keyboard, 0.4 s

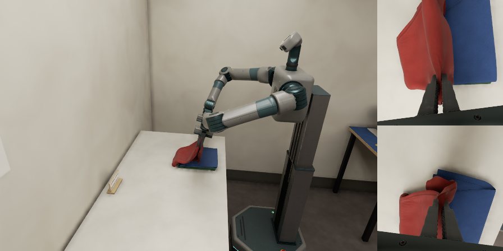R 117 921 1784, -22 97 -9, 97 21 -10, 8. L 95 919 1597, -21 97 12, 97 22 -10, 8. Base. Camera 1869, 1 42 91, 100 -3 0

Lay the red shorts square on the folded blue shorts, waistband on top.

R> d27 f19 s2 j1 x3 L> d26 f19 s3 j1 x3
